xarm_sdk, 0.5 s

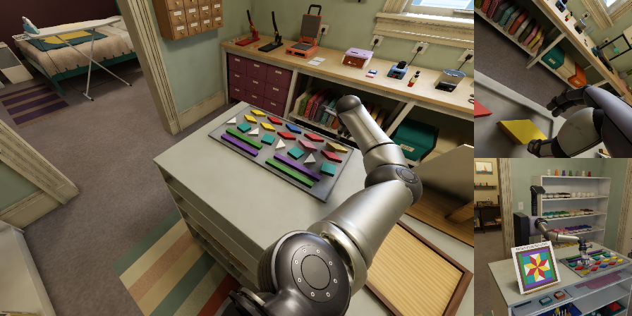R 136 -769 69, 0 0 -100, -37 -93 0, 45, tips 13 10 105, 20 68 105, 5 68 105, -8 34 55. Base. Head -50 47. Camera 100 -64 555, 44 -52 -73, -77 -64 0
arm.set_servo_cartesian([135.8, -769.4, 69.4, 179.9, -0.2, -21.8])
arm.set_gripper_position(478)
arm.move_thumb(12.7, 10.4, 104.7)
arm.move_index(19.6, 68.5, 105.3)
arm.move_middle(5.4, 68.1, 105.4)
arm.move_ring(-8.3, 33.6, 55.2)
base.move(0.0, 0.0, 0.0)
head.move(-50.1, 47.0)

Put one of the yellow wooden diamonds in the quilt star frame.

arm.set_servo_cartesian([134.9, -767.6, 54.9, 179.9, -0.3, -21.8])
arm.set_gripper_position(480)
arm.move_thumb(12.9, 10.1, 104.8)
arm.move_index(19.6, 68.7, 105.3)
arm.move_middle(5.4, 68.0, 105.4)
arm.move_ring(-8.3, 33.6, 55.1)
